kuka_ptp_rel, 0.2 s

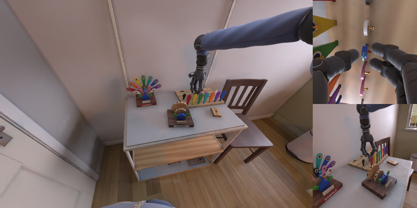R joints 115 21 -127 79 -75 32 123, 881 -199 854, -12 -4 -99, 94 32 -13, 19, tips 0 -22 176, 15 20 178, -15 19 178. Torso joints 512. Base. Camera 141 8 1335, 74 12 -66, 15 -99 0

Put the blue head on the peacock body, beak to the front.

PTP_REL {A1 -0.66, A2 0.38, A3 0.23, A4 0.35, A5 0.57, A6 -0.71, A7 0.16}
